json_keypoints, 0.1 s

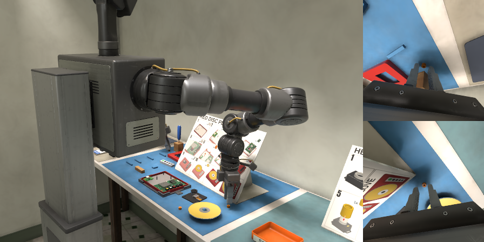R 402 -219 37, 0 0 -100, -57 -82 0, 24. L 639 406 25, 22 -26 -94, 76 64 0, 24. Base. Camera -483 -906 622, 66 71 -25, 73 -68 1
{"right": {"points": [401.8, -219.1, 157.1, 414.0, -200.7, 37.1, 389.1, -236.7, 37.0]}, "left": {"points": [611.7, 437.4, 137.8, 655.4, 420.0, 25.2, 621.9, 391.7, 25.2]}, "base": [0.0, 0.0, 0.000]}

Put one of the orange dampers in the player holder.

{"right": {"points": [401.8, -219.2, 157.0, 413.9, -200.8, 37.1, 389.1, -236.8, 37.0]}, "left": {"points": [611.7, 437.1, 130.5, 655.4, 419.7, 18.0, 621.9, 391.4, 17.9]}, "base": [0.1, 0.0, 0.000]}
